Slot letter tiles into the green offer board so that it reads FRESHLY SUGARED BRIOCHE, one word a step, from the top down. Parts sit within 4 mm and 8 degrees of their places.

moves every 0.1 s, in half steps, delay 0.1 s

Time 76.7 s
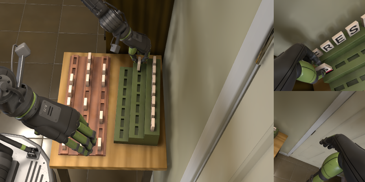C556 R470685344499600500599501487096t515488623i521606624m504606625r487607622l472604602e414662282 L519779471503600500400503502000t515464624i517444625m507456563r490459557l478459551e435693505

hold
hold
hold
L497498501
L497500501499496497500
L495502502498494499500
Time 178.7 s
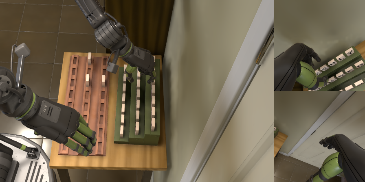C556 R470685344499600500599501487096t515488623i521606624m504606625r487607622l472604602e414662282 L517747426501600500400501505027t515483624i515424625m506456574r490460566l479461559e447688491

done
